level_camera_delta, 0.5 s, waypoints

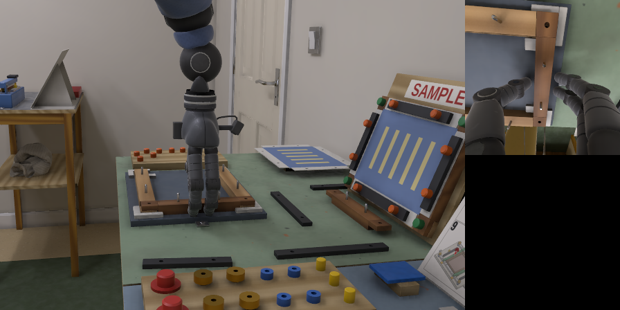R -57 305 909, 0 100 -1, 24 0 -97, 43, tips 0 -33 176, 15 32 178, -15 33 178. Base. Camera 339, 1 23 97, 100 -3 0

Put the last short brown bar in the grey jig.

R571464501500521500501t500499500i500500500m500500499 B500500500
